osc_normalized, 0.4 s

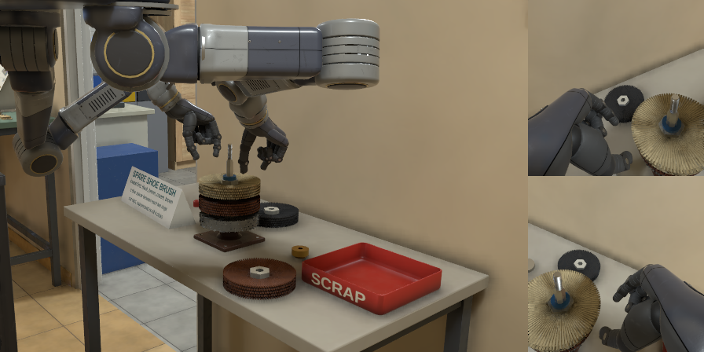R 470 -12 193, -1 34 -94, 100 2 0, 24, tips 15 19 125, 15 74 126, 6 43 74, -10 40 66, -21 39 59. L 465 165 192, 1 -34 -94, -100 -2 0, 25, tips 15 -19 124, 15 -75 126, 6 -43 74, -10 -40 66, -22 -39 60. Base. Camera -326 -976 473, 63 74 -23, 76 -64 2

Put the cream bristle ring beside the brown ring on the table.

[-0.001, 0.000, -0.092, 0.000, 0.000, 0.000, 0.50, 0.000, 0.000, 0.000, 0.000, 0.000, 0.000, 0.000, 0.000, 0.000, 0.000, 0.000, 0.000, 0.000, 0.000, 0.000, 0.002, 0.003, -0.087, 0.000, 0.000, 0.000, 0.48, 0.000, 0.000, 0.000, 0.000, 0.000, 0.000, 0.000, 0.000, 0.000, 0.000, 0.000, 0.000, 0.000, 0.000, 0.000, 0.000, 0.000, 0.000]
